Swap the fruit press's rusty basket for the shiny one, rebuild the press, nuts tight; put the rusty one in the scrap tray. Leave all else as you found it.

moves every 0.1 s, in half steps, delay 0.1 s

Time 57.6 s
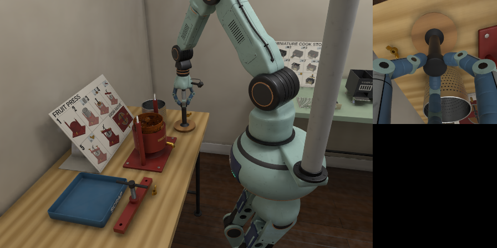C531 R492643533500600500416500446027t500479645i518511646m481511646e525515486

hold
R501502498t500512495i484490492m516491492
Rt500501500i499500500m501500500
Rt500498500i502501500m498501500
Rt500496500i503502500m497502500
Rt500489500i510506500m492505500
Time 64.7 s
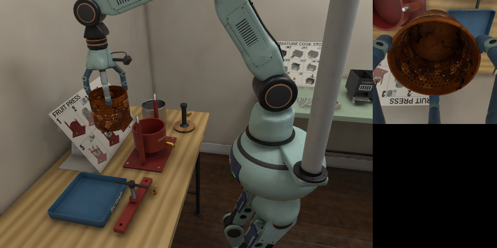C531 R431589443501600500432501427118t500431648i558532647m442532647e514507441

R463582443
R464582446
R464582446
R465582444
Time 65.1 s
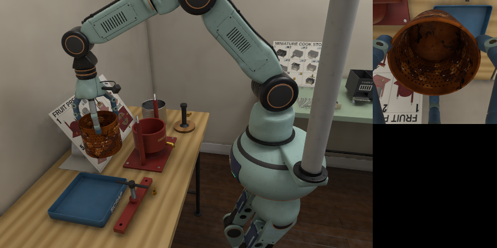C531 R422608431501600500432501427118t500431648i558532647m442532647e503516436

R465582444
R465578448
R467574449
R474560460
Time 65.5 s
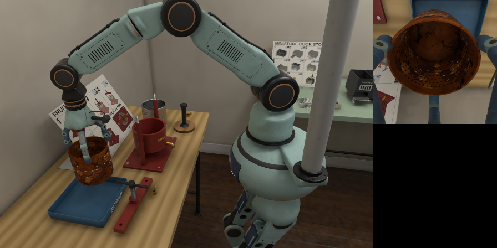C531 R414626419501600500432501427118t500431648i558532647m442532647e492529430

R482540474
R491518488
hold
Rm523487500
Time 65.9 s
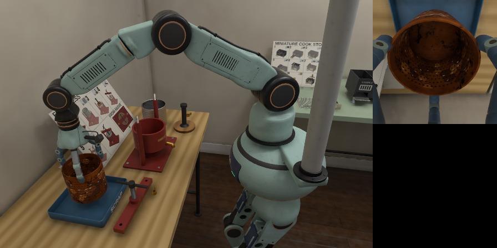C531 R409636412500600500432500427118t500431648i558532647m442532647e486537426

hold
R502500501
R500516500
R500532500
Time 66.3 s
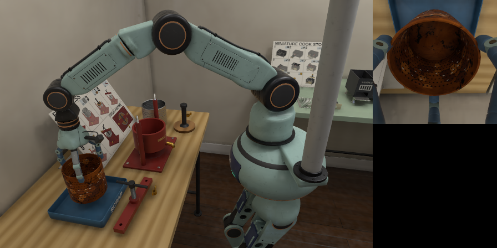C531 R409637412500600500432500426118t500431648i558532647m442532647e486538426

R500538500
R502536501
R502532501
R502522501
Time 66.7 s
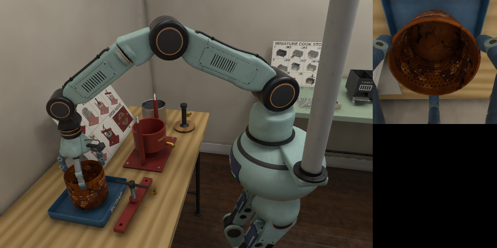C531 R409645412500600500432500426118t500431648i558532647m442532647e484541426

R500510500
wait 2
R500502500t500507501i488494501m512494501
Rt500499500i500500501m500500501
Rt500498500i502501500m498501500
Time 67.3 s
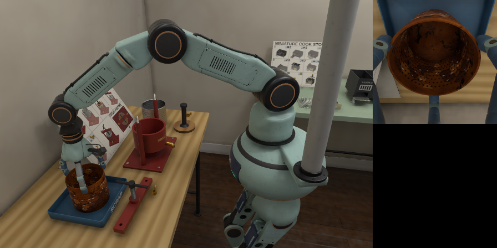C531 R409647412500600500432500426120t500430648i559532647m441532647e483543426

Rt500496500i503502500m497502500
R500502500t500491500i509506500m491506500
Rt500490499i511507499m489508499
hold
Rm497503500
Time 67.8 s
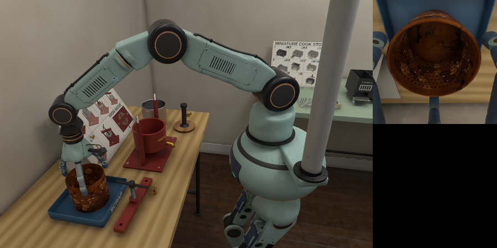C531 R409648412500600500432500426142t500419647i570539647m430539647e483543426

Ri500501500
hold
R502486501
R501464503
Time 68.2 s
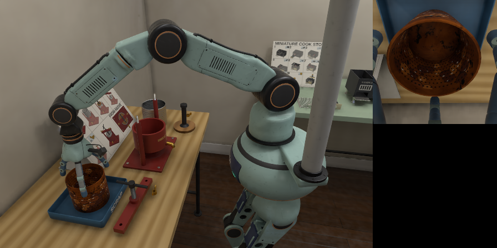C531 R409647412500600500432500426142t500418647i571541647m428541647e484542426

R503452511
R508456523
R514468545
R522476572
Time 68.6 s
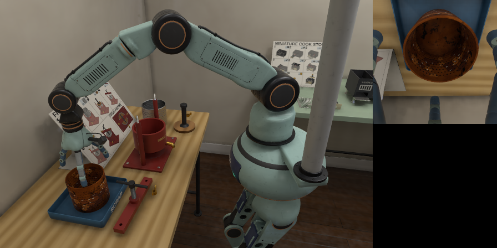C531 R411638418500600500432500426142t500418647i571541647m429541647e487535429

R528482589
R532484598
R535484602
R533484601
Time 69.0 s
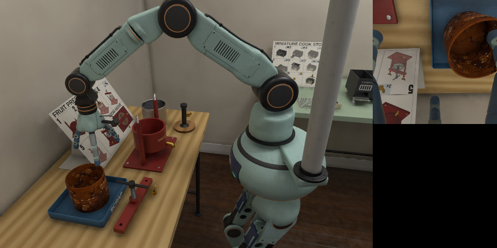C531 R418634439499600499432499426142t500418647i571541647m429541647e493527439

R533484601
R535484602
R534484604
R533484601
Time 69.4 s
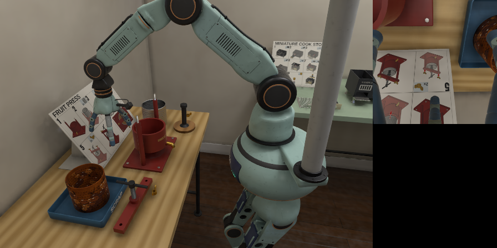C531 R426630461500600499432499426142t500418647i571541647m429541647e498522450

R533484601
R533484601
R533484601
R533484601
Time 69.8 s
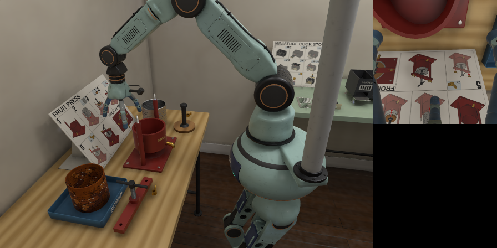C531 R432627481500600499432499426142t500418647i571541647m429541647e502519457

R534484604
R535484602
R535486602
R533486601
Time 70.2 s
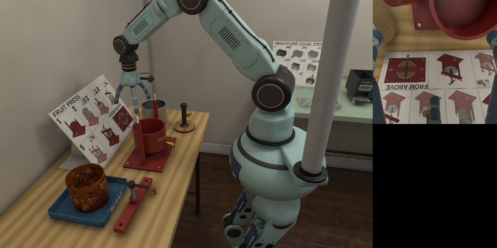C531 R441623506500600499432499426142t500418647i571541647m429541647e507519470

R531488600
R531490595
R528504585
R525526574
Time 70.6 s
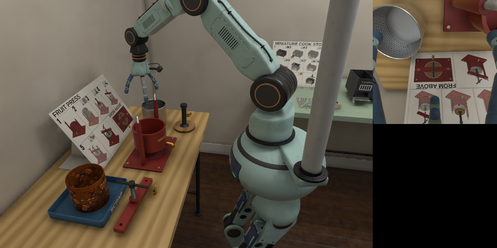C531 R448622527500600499432499426142t500418647i571541647m429541647e509522480

R522548567
R522560567
R520558562
R516546545
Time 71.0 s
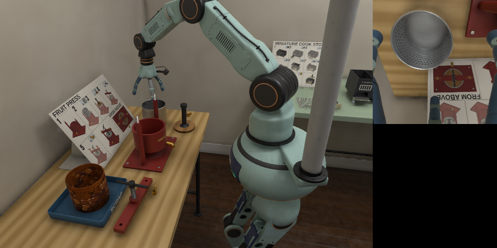C531 R452632540500600499432499426142t500418647i571541647m429541647e508529487

R509530525
R503512511
hold
hold
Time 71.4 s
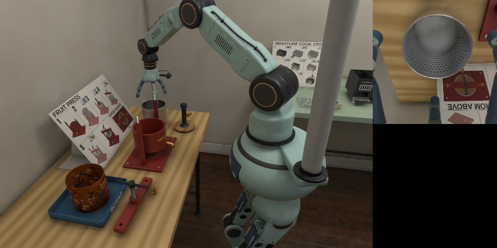C531 R454637545500600499432500426142t500418647i571541647m429541647e508534492

R500514496
R499530493
R498538495
R499538497
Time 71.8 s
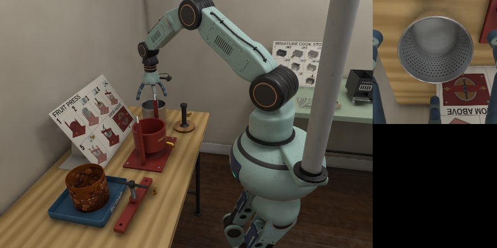C531 R454643544500600500432500426142t500418647i571541647m429541647e506536493

R500532500
R500524500
R500512500
hold
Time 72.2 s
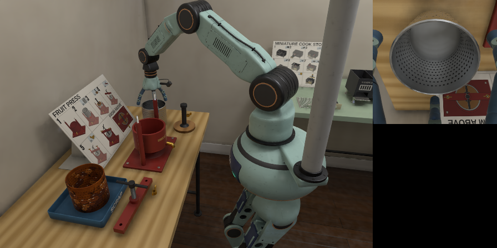C531 R454648544500600500432500426142t500418647i571541647m429541647e505539494

hold
R500500500t500506500i495497500m506497500
Rt500512500i489494500m511494500
Rt500511500
Rt500509499i491495499m508495499
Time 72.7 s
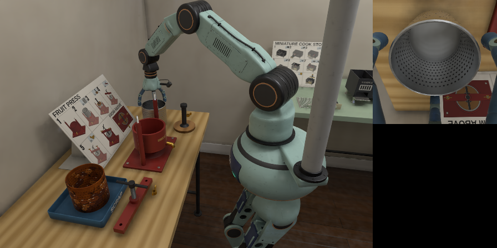C531 R454648544500600500432500426126t500429647i561535647m438536647e505539494

Rt500506499i496498499m502498499
Rt500502500i499500500m499500500
Rt500500502i491495502m509495502
Rt500507503i481489502m519489502
R500496500t500514502i475485501m524486501
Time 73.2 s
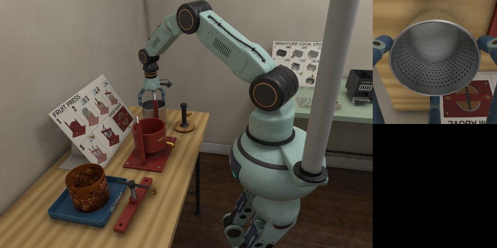C531 R454648544500600500432500426122t500431647i559534646m440535647e505539494

R501474498t500515502i477487501m523488501
R499446493m522489501
R501416482
R502396471
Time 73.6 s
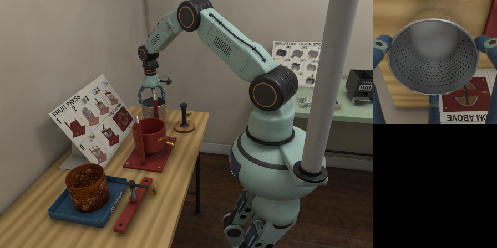C531 R454643544500600500432500427118t500431648i557532647m441532647e506535492

R501388466
R500392463
R500394463500498500500
R500392463
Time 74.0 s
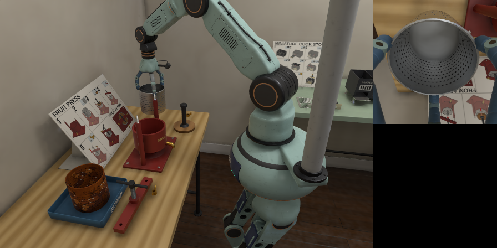C531 R454620537500600500432500427118t500431648i557532647m441532647e512522483

R502392464
R502394464
R502402464
R500414463
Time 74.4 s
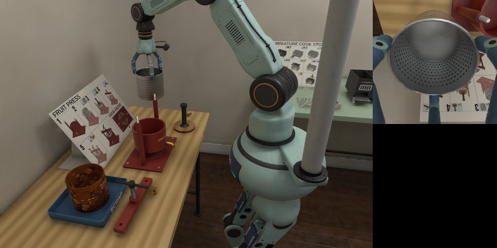C531 R454594528499600500433500426118t500431648i557532647m441532647e520511473

R501440457
R502466444i479487500
R503482421
R505492402
